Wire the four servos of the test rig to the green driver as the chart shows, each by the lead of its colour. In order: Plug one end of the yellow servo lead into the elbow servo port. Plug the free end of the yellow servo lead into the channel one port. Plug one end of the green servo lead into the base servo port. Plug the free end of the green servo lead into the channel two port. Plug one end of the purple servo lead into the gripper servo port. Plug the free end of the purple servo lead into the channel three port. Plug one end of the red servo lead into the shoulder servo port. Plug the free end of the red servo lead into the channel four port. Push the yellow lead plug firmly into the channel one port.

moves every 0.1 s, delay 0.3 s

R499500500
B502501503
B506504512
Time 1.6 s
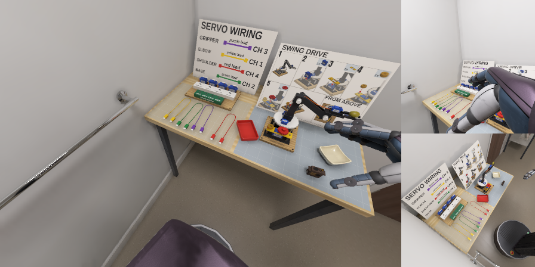C550 R558549289426557535516465592081t513490603i518589604m503590605r489590602l476588586e605578206

R499500502 B511508525
B516512538
B521515549
B525518559
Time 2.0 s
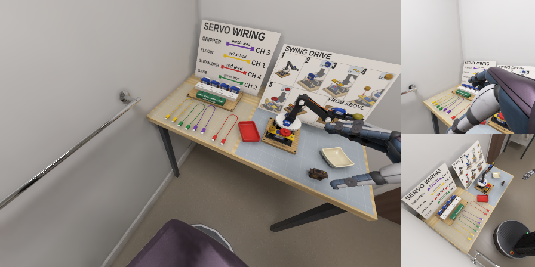C550 R558549290426557535517465592081t513490603i518589604m503590605r489590602l476588586e605578205

B528521566
B531524572
B532525575
B533525577
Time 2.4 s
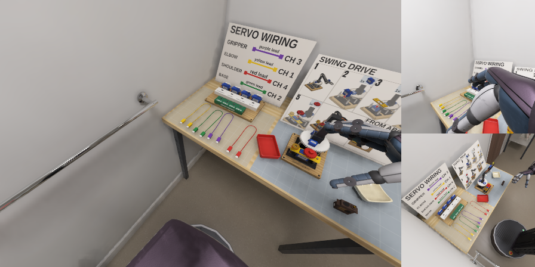C550 R558549290426557535516465592081t513490603i518589604m503590605r489590602l476588586e604578202

B532525576
B532524574
B529522569
B527520563
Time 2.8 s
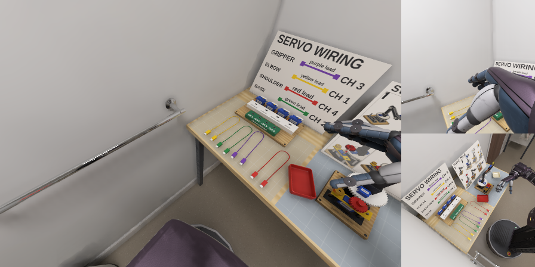C550 R558549289426557535516465592081t513490603i518589604m503590605r489590602l476588586e604578201

B523517555
B519514543
B514510532
B509506520
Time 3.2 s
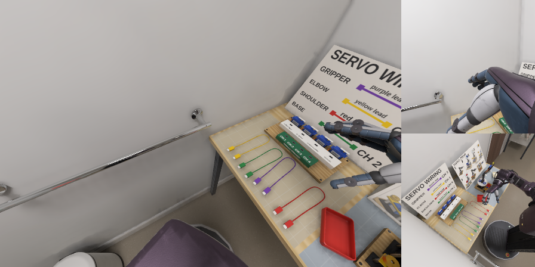C550 R558549289426557535516465592081t513490603i518589604m503590605r489590602l476588586e604578202

hold
hold
hold
hold
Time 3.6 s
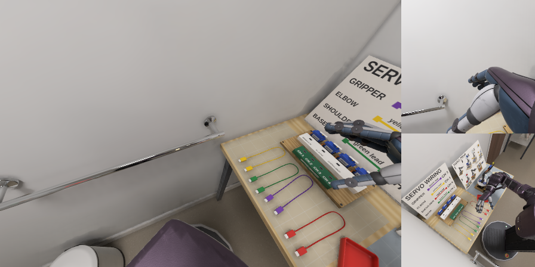C550 R558549289426557535516465592081t513490603i518589604m503590605r489590602l476588586e605578205

hold
hold
Ri499500500m500493500r500498500
Ri497500500m500475495r500479500l501492504
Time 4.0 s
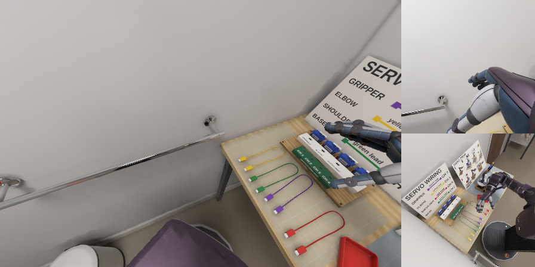C550 R558549289426557535516465592081t513490603i518589604m503590605r489590602l476588586e605578206

Ri496500500m501456478r501454487l503466504
Ri496500500m502457461r502451465l506448486
Rm501475464r502468455l505457464
Rm501492480r501491470l503480464
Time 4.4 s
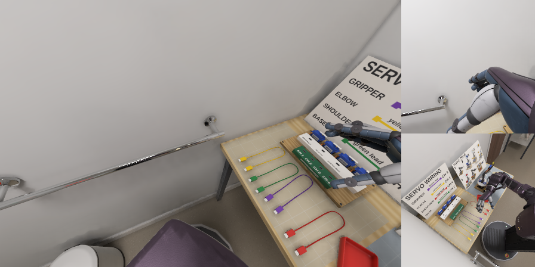C550 R558549289426557535516465592078t513490603i516589604m503571603r489576603l477583589e605578206

Rm500499493r500499487l500497478
Rr500500496
R499501503t500506501i500493500m500500499l500501496
R498505512497497499500t500510499i500485494
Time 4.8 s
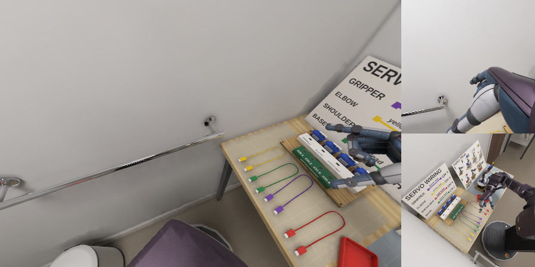C550 R558549289426557535516465592061t513489603i513589604m505537564r491534559l482532556e605578206

R497510522495495497500t500513494i500485489
R493518531494494493500t500513488i500488488
R488526535495494489500t500511488i501490493
R482533535497495485500t500511492i501490497
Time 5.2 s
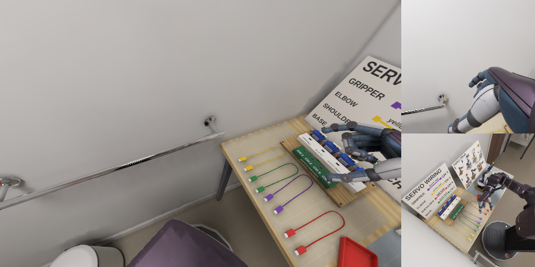C550 R558550292426559532514467593046t513498604i513576601m505537563r491534556l482533550e605578209

R477538533499496483500t501510496i501494499
R474541531501497481500t501506499i501495500
R474542530502498480500
R475542528503498480500i500498500
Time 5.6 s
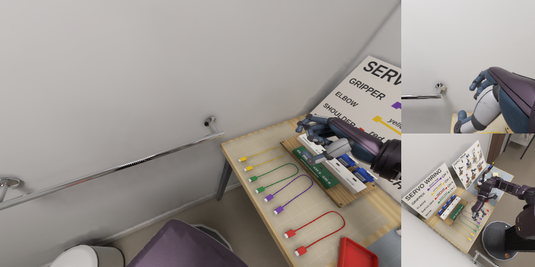C550 R552562306434572522501472596024t513513591i514562592m505537563r491534556l482533550e604579224

R479541525502498482500t500501500
R490540519500496486500t500502500
R503538512496494489500t500501499i500498499
R519535503492491493500t500505499i501494498m500500498r500500498l501500499
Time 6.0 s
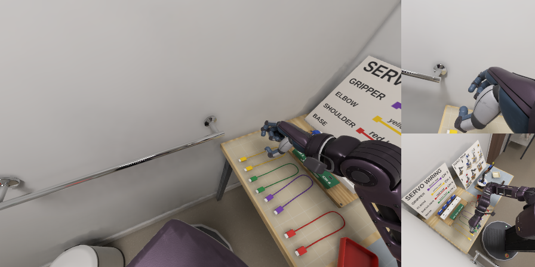C550 R543580318455587522489470595018t514517591i514559592m505537563r491534556l482533550e599584237

R529532497488490496500t500502500i500498500m500500499r500500499l501500500
R535530493486490498500i500502501m500500501r500500501
R534527492486490498500m500500501r500500501l500500501
R528522494489492498500t500499500
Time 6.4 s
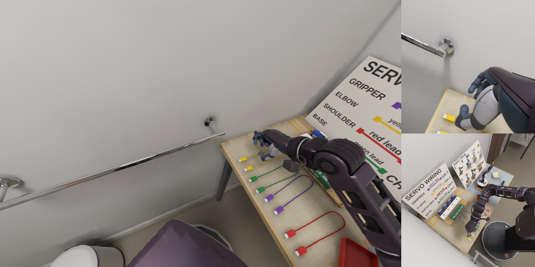C550 R547596321465593510475480595013t514520590i515556590m505537561r492534555l482533549e597586240

R519516496492494498500
R509508497496497499500e503494501
hold
hold
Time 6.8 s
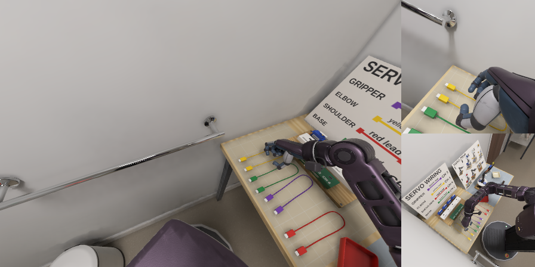C550 R560607318467594490463497593015t514520590i514559592m505537562r492534556l482533550e599582238

hold
hold
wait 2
R498499501
hold
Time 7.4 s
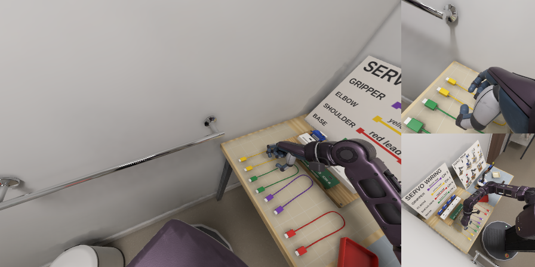C550 R562608317468594487461500592015t514520590i514559592m505537562r492534556l482533550e600581239

hold
R498501500
R494504500
R489509499
R484514499
R481517499500501499500
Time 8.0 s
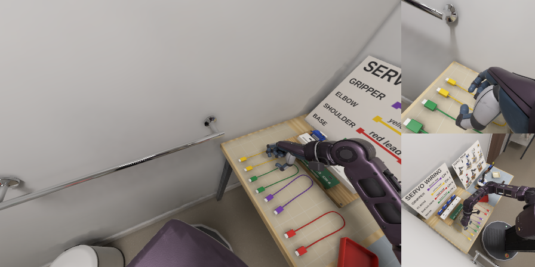C550 R562608317468594487461500592015t514520590i514559592m505537562r492534556l482533550e600581239

R479519500500502499500
R480519499
R483516500500501500500
R487511500
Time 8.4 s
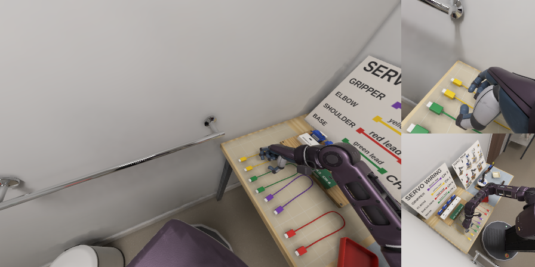C550 R556613317469594487462500592015t514520590i514559592m505537562r492534556l482533550e598584239

R492506500
hold
R499500500
hold
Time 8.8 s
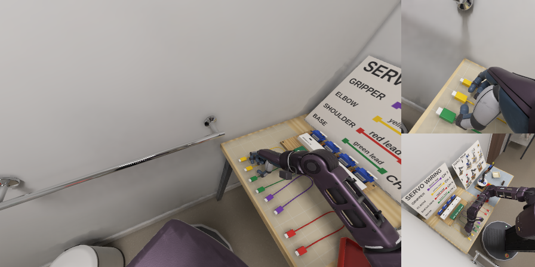C550 R549620317469594487463500593015t514520590i514559592m505537562r492534556l482533550e595589239

hold
R498503504500499500500t500502500i500498500
R497507508500498500500t500504499i500496499m500500498r500500498l500500498
R496510508t500501500i500499500m500499500r500500499l500500499
R497512505499499500500t500503499i500497499m500500499r500500499
R498512502t500499500i500499500m500500501r500500501l500500501
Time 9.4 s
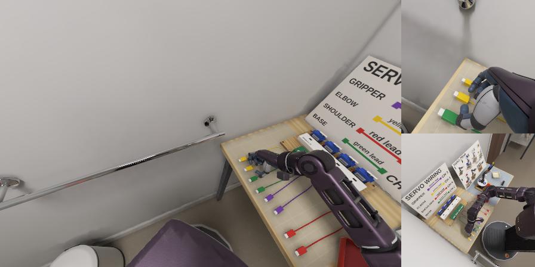C550 R549621317468594487463500593015t514520590i514558592m505537562r492534556l482533550e594589240

R499510501t501502500i501496499m500500499r500500499l501500500
R499506500t500500501i500499500m500500501r500500501l500500501
Rt500504499i500497499m500500499r500500499l500500499
Rt500504501i500496501m500500501r500500501l500500501
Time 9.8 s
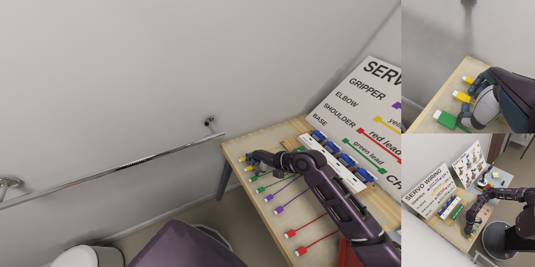C550 R548626320468594486461501592010t514523590i515555591m505536561r492534555l482533549e592591242

hold
Rt500503501i500496501
Rt500498500i500500501
Rt500501499i500498499r500500499l500500499
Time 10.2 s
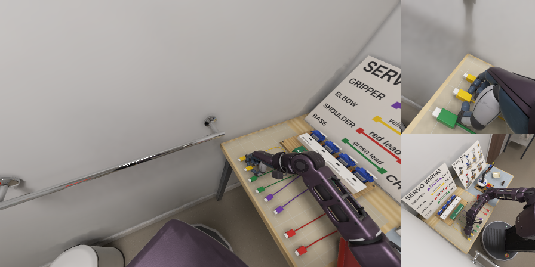C550 R548627320469594486461501592006t515525589i515552591m505536561r492534555l482533549e592591242

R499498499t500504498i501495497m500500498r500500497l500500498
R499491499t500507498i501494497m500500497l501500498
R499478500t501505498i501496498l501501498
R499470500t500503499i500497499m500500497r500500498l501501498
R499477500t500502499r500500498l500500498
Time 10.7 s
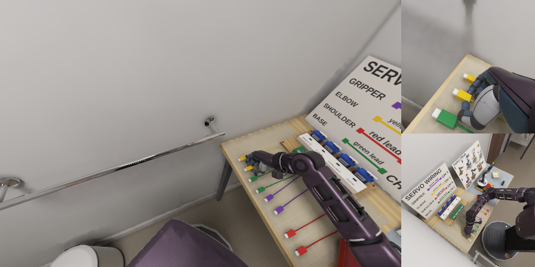C550 R548627320469594486461501592004t515526590i515550591m505536561r492534554l482533549e592591242

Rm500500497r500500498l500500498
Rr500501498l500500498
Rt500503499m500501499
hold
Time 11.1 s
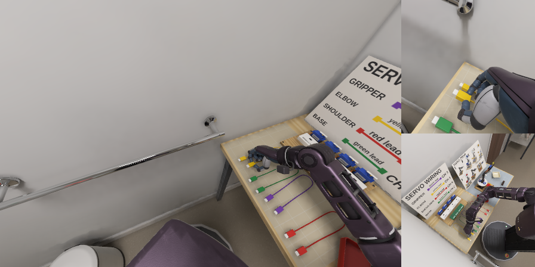C550 R548618319469594486461501592004t515527590i515550591m505536558r492534552l482534547e594587243

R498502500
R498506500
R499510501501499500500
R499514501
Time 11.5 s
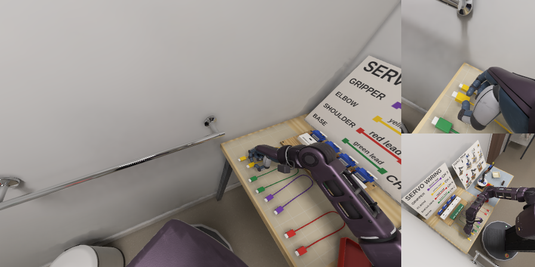C550 R548617319469594486461501592004t514527590i515549591m505537556r492535550l482534545e594587243

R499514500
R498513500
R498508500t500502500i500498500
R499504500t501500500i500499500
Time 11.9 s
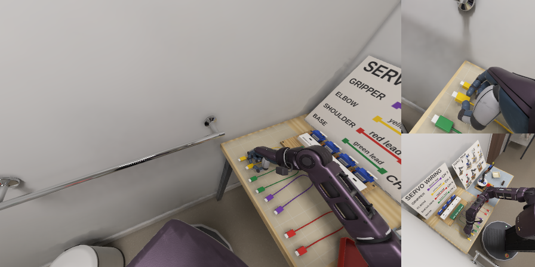C550 R548621320468594486460500592004t514527590i515549591m505537556r492535550l482534545e593589242

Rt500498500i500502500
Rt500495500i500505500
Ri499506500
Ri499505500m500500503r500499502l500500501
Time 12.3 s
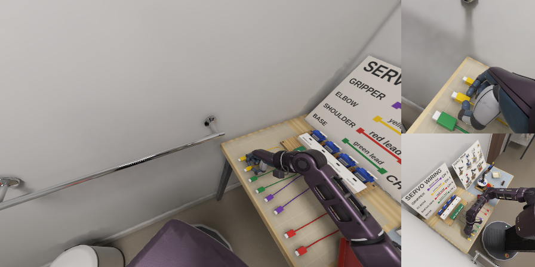C550 R548625320468594486460500592004t514527590i515549592m505537556r492535550l482534545e592591242

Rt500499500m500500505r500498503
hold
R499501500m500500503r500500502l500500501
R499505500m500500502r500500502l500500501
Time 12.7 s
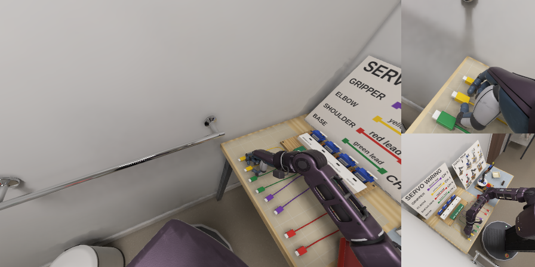C550 R548625320469594486460500592011t515522590i514555591m505537557r492535550l482534545e592591242

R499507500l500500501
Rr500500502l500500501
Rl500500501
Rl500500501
